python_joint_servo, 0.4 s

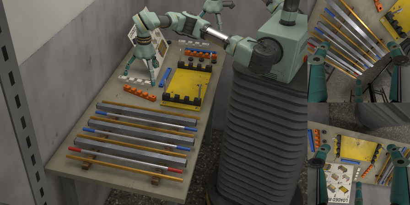R joints 116 16 -84 106 -102 118 143, 381 -17 342, 0 0 -100, 0 100 0, 142, tips 0 -82 147, 71 41 147, -71 41 147. L joints 97 -11 74 92 31 137 135, 463 435 281, 0 0 -100, 0 -100 0, 142, tips 0 82 147, 71 -41 147, -71 -41 147. Torso joints 388. Base. Camera -341 1551 1119, 46 -67 -58, -83 -56 0
right.servo_j([2.018, 0.288, -1.460, 1.855, -1.782, 2.052, 2.496])
right.gripper.move(0.142)
right.move_thumb(0.000, -0.082, 0.147)
right.move_index(0.071, 0.041, 0.147)
right.move_middle(-0.071, 0.041, 0.147)
left.servo_j([1.690, -0.187, 1.284, 1.610, 0.535, 2.389, 2.349])
left.gripper.move(0.142)
left.move_thumb(0.000, 0.082, 0.147)
left.move_index(0.071, -0.041, 0.147)
left.move_middle(-0.071, -0.041, 0.147)
torso.move(0.388)
base.move(0.000, 0.000, 0.000)

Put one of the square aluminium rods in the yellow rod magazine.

right.servo_j([2.018, 0.285, -1.462, 1.850, -1.783, 2.051, 2.492])
left.servo_j([1.690, -0.183, 1.284, 1.604, 0.535, 2.391, 2.351])
base.move(0.020, 0.016, 0.156)
